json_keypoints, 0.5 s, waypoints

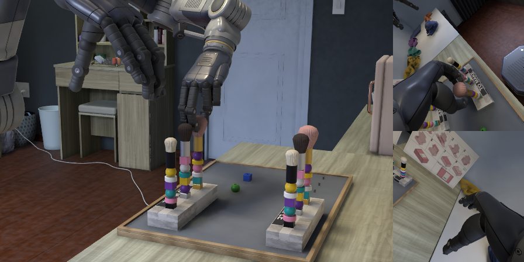R 460 -244 1098, 0 0 -100, 100 0 0, 96, tips 15 -12 123, 21 106 124, 4 106 125, -13 107 122, -28 104 102. L 418 137 975, 0 1 -100, 7 100 1, 36, tips 15 -21 124, 24 -72 125, 6 -72 126, -10 -43 56, -22 -42 51. Base. Camera 822 -856 1198, -37 90 -22, 92 38 1
{"right": {"points": [460.1, -243.7, 1217.7, 401.8, -243.9, 1097.9, 517.8, -243.9, 1097.6], "thumb": [14.9, -12.0, 123.1], "index": [21.1, 105.6, 124.2], "middle": [3.9, 106.3, 125.3], "ring": [-12.5, 106.7, 121.6], "little": [-28.2, 104.3, 102.2]}, "left": {"points": [417.2, 136.6, 1094.9, 419.6, 165.4, 975.0, 415.4, 109.2, 974.7], "thumb": [15.2, -20.5, 124.4], "index": [24.1, -72.0, 125.2], "middle": [6.1, -71.7, 126.0], "ring": [-9.9, -43.2, 55.9], "little": [-22.0, -41.6, 50.9]}, "base": [0.0, 0.0, 0.000]}

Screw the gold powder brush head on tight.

{"right": {"points": [460.1, -243.9, 1217.9, 401.8, -244.1, 1098.1, 517.8, -244.1, 1097.8]}, "left": {"points": [417.2, 135.8, 1095.2, 392.3, 154.5, 975.4, 440.6, 118.0, 974.9], "thumb": [15.2, -19.1, 124.4], "index": [24.1, -74.1, 125.2], "middle": [6.0, -74.7, 125.0], "ring": [-9.8, -39.9, 66.1], "little": [-20.7, -38.8, 58.6]}, "base": [-0.1, 0.0, 0.000]}
